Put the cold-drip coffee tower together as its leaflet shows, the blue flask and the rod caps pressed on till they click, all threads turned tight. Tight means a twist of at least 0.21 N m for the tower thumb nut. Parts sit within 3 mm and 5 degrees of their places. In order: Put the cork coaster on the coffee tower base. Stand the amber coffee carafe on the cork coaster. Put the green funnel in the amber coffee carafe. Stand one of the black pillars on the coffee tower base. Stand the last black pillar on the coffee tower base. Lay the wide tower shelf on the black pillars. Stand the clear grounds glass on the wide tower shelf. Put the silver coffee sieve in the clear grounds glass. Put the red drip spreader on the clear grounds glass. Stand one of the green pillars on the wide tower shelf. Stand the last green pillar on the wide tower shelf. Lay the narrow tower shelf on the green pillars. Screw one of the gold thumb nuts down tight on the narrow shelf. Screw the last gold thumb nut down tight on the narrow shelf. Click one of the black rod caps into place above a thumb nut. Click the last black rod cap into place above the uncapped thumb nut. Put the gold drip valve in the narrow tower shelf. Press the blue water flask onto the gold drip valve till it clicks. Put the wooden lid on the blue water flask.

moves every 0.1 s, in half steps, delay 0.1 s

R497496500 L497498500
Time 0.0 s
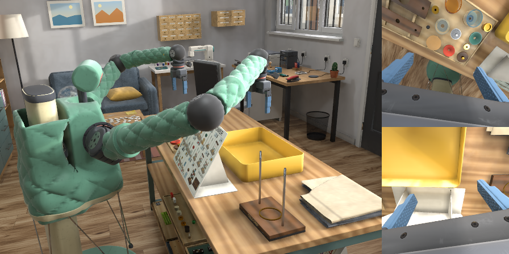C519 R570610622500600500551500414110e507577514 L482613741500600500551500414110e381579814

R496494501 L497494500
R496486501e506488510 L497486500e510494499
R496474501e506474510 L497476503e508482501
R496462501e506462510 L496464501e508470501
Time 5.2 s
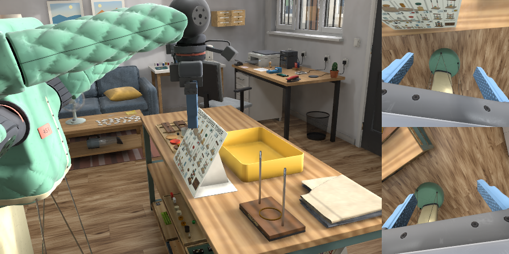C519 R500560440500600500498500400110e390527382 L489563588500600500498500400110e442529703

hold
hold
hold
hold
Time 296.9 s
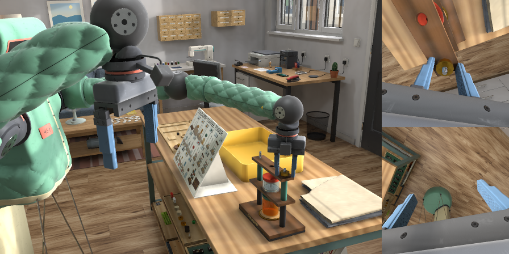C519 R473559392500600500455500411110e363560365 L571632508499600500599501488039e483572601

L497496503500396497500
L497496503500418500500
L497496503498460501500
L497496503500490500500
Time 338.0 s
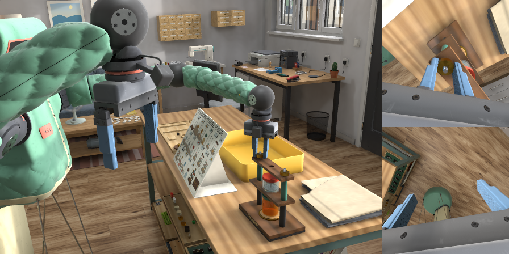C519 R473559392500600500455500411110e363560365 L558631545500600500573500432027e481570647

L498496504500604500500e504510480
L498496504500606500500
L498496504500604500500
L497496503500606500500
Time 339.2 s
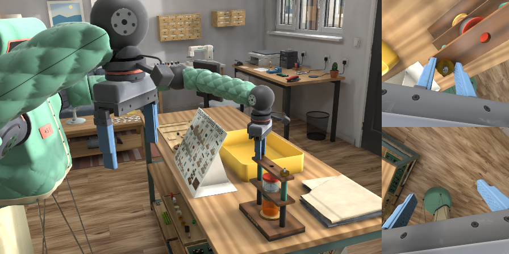C519 R473559392500600500455500411110e363560365 L558631545500600500450500414038e481572648

hold
L498498501500494500500
L498498501500456500500
L498498501500416500500e505500478
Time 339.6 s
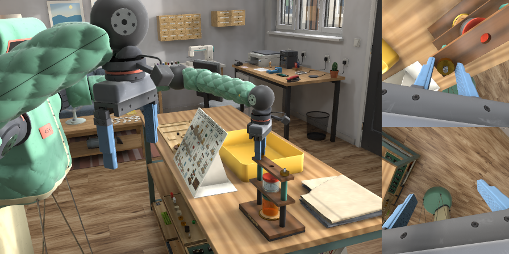C519 R473559392500600500455500411110e363560365 L558631545500600500462500408038e481572647

L497496503500400500500
L497494503500396500500
L497496503500394500500
L498496501500398500500
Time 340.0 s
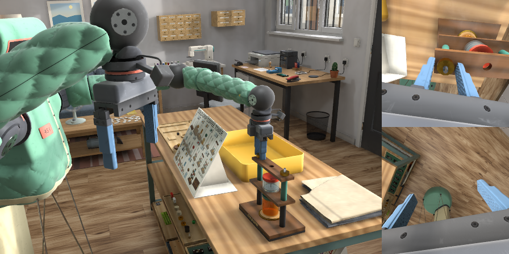C519 R473559392500600500455500411110e363560365 L558631545499600500537501407038e481571647

L498496501500396500500e503496479
L497496503500394500500
L497496503499394498500
L497496503499394498500
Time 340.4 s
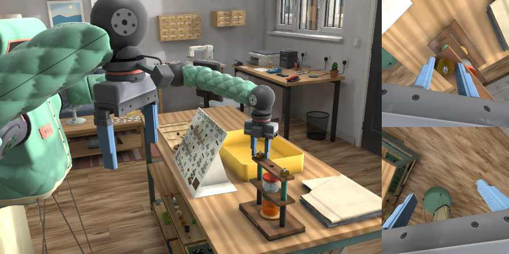C519 R473559392500600500455500411110e363560365 L558631545500600500592500461038e481569647

L498496504500396500500
L498498501500394500500
L498498501500394500500
L497496503500394500500
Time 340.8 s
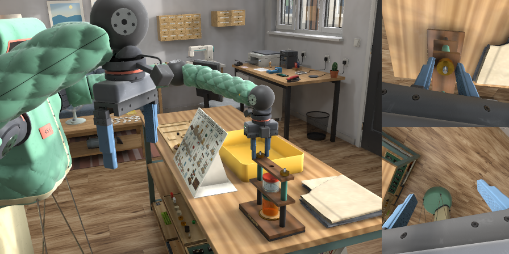C519 R473559392500600500455500411110e363560365 L558631545500600500593500537038e481568647

L497496503500396500500e505494478
L497496503500396500500
L498496501500396500500
L497498503500396500500
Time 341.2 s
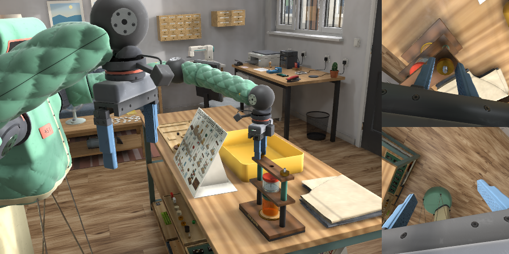C519 R473559392500600500455500411110e363560365 L558631545500600500540501592038e481565647

L498496501500394500500
L498496501500396500500
L497496503502398499500
L497496503502396499500e503492476
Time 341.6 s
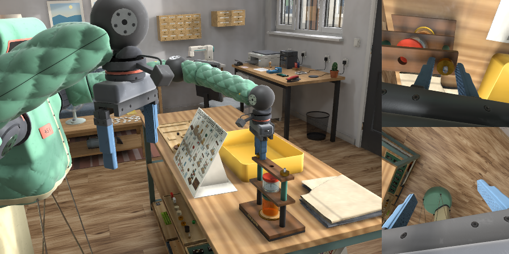C519 R473559392500600500455500411110e363560365 L558631545500600500463500593038e481563646

L497496503500396500500
L497498503500404500500
L498498501500440500500
L498496501
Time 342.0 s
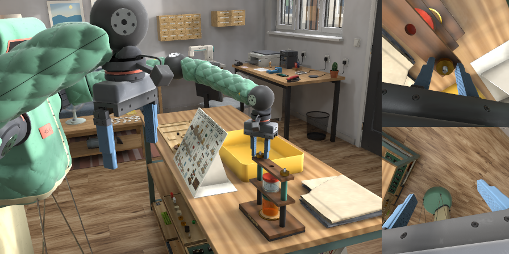C519 R473559392500600500455500411110e363560365 L558631545500600500414500552038e480560645

L497496503500496500500
L497496503500500500482
hold
hold
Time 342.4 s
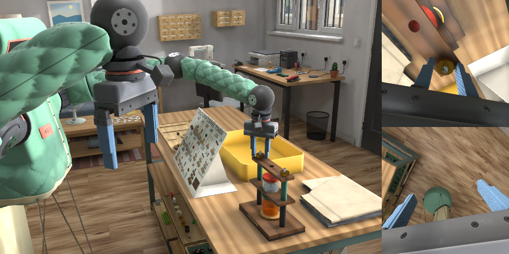C519 R473559392500600500455500411110e363560365 L558631545500600500414500551028e480560645

hold
L497496503500508500500
L497496503500544500500
L497498503500582500490
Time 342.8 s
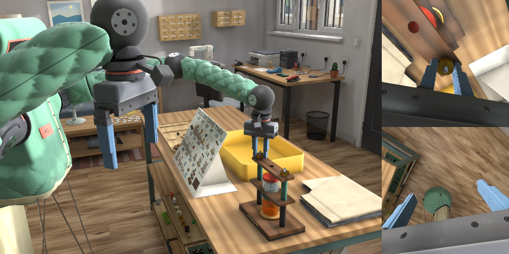C519 R473559392500600500455500411110e363560365 L558631545500600500421500561027e480560646

L497498503500602500500
L497498503500604500500e506516482
L497498503500604500500
L497498503498606501500
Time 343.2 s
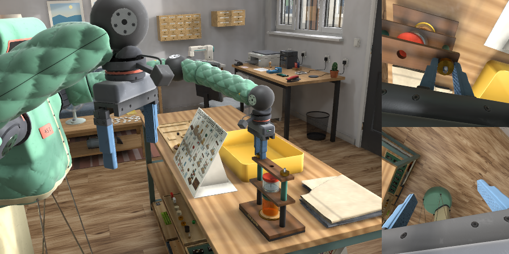C519 R473559392500600500455500411110e363560365 L558631545500600500487500599027e481562646

L497498503498604501500
L497498503500604500500
L497498503500606500500
L497498503500604500500
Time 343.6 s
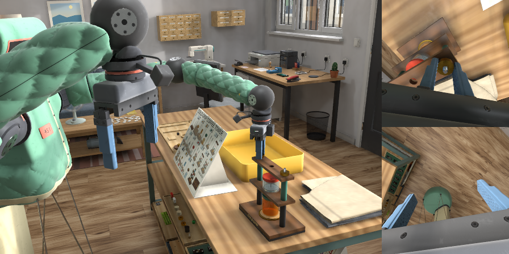C519 R473559392500600500455500411110e363560365 L558631545500600500560500580027e481566647

L497498503500606500500
L497498503500606500500
L497498503500604500500
L497498503500604500500e506514479
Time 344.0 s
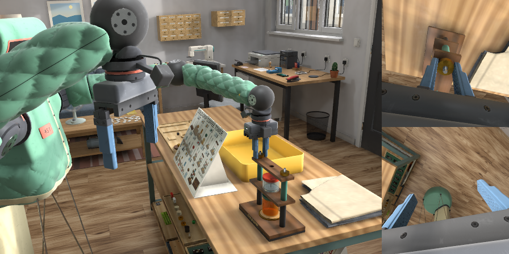C519 R473559392500600500455500411110e363560365 L558631545500600500599500514027e481568647

L497498503500606500500
L497498503500604500500
L497498503500606500500
L497498503500604500500
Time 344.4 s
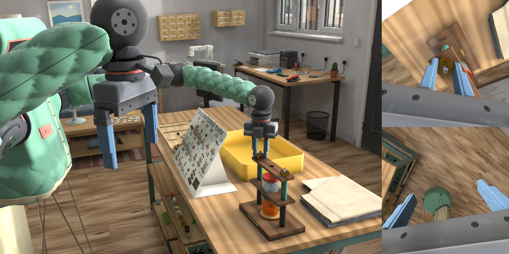C519 R473559392500600500455500411110e363560365 L558631545500600500580500440027e481570647

L497498503500606500500
L497498503500604500500
L497498503500602500500e506506476
L497498503500604500500
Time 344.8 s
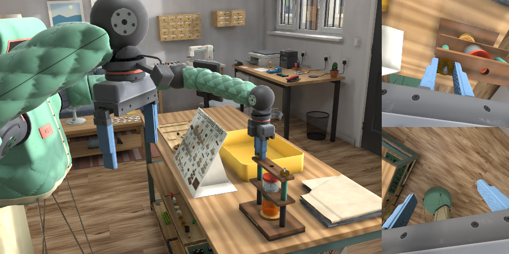C519 R473559392500600500455500411110e363560365 L558631545500600500513500401027e481571647

L497498503500604500500
L497498503500598500500
L497496503500562500500
hold
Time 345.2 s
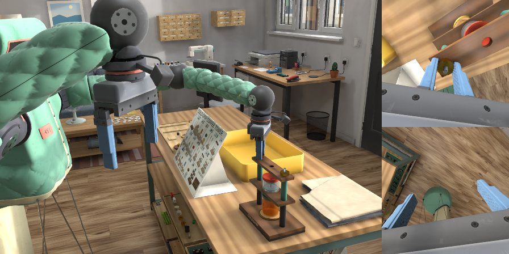C519 R473559392500600500455500411110e363560365 L558632545500600500451500413027e481572647

hold
hold
L497496503500500500511
hold
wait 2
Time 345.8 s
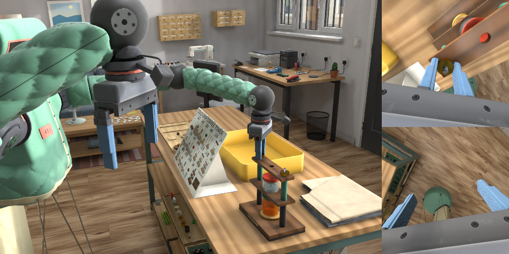C519 R473559392500600500455500411110e363560365 L558631545500600500449500414038e481572647

hold
hold
L498498501500476500500
L498498501500436500500
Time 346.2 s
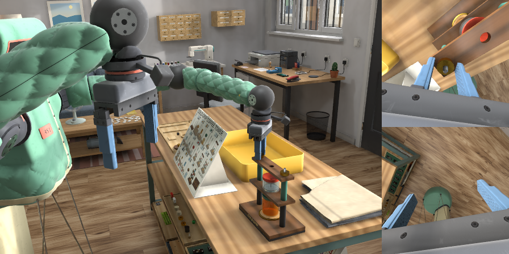C519 R473559392500600500455500411110e363560365 L558632545500600500456500410038e481572647

L497496503500408500500
L497496503500396500500
L497496503500396500500
L497496503500394500500
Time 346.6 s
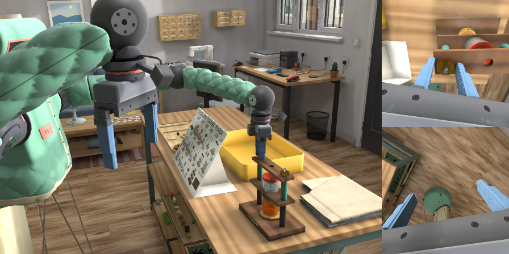C519 R473559392500600500455500411110e363560365 L558632545500600500527500404038e481571647

L498496501500396500500e505498478
L498498501500394500500
L497496503500394500500
L497498503500398500500
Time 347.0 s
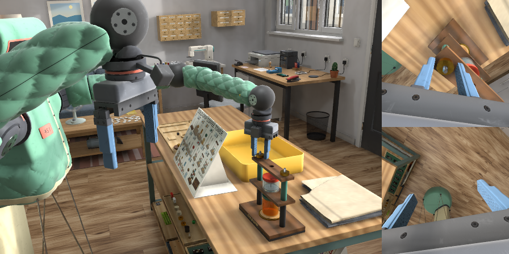C519 R473559392500600500455500411110e363560365 L558632545499600500588501452038e481569647

L500496503500396500500
L498498501500394500500e503494479
L497498503500398497500
L497496503502396499500
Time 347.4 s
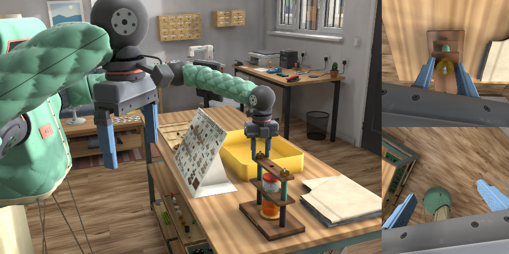C519 R473559392500600500455500411110e363560365 L558632545500600500596500528038e481567647

L497496503500396500500
L498496501500396500500
L497496503500396500500
L497498503500396500500
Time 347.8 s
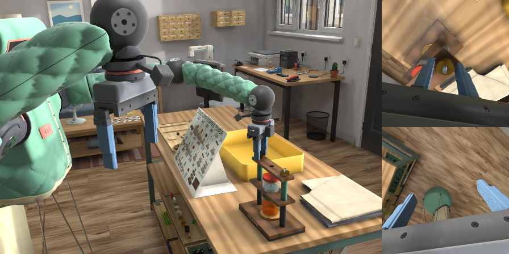C519 R473559392500600500455500411110e363560365 L558631545500600500549500587038e481565647

L497498503499394498500
L498496501499396498500
L497494503500398500500e505492475
L497496503500394500500
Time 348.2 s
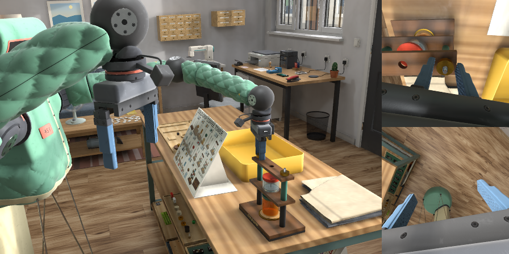C519 R473559392500600500455500411110e363560365 L558632545500600500473500596038e481563646

L498496501500396500500
L497498503500396500500
L497498503500420500500
L498496501500462500500
